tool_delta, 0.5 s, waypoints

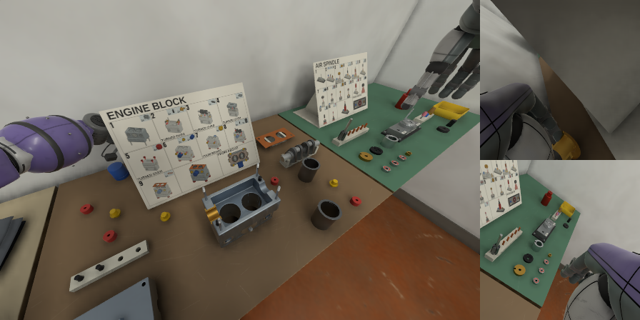R 335 121 286, 0 100 0, 87 0 50, 96, tips 15 -12 123, 21 106 124, 4 106 125, -12 107 122. L -318 431 492, -2 93 37, -89 15 -43, 13, tips 15 -26 124, 15 -65 125, 7 -44 68, -10 -41 60. Base. Head 0 45. Camera 1265, 0 71 71, 100 0 0

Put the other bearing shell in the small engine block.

R500500500500500500500t500500500i500500500m500500500r500500500 L499504495500500500487t501488497i502512496m500499495r500499497 B500500500 E500500
